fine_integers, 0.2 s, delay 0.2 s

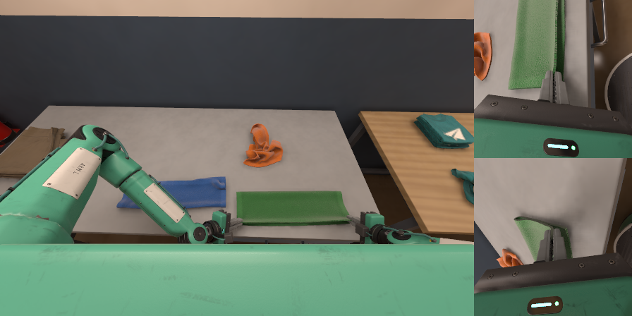R 336 -447 833, 61 9 -79, -79 1 -61, 3. L 326 -8 831, 39 -68 -62, -78 11 -61, 3. Base. Head 0 54. Camera 126 -2 1538, 58 0 -81, 0 -100 0
33565,-44679,83308,-18351,17890,-5333,284,32566,-815,83111,15643,-22889,13365,264,0,0,0,1,9482

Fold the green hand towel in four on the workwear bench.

33563,-44658,83290,-18326,17868,-5342,2384,32593,-888,83092,15649,-22895,13346,2364,13,15,1,5,9481
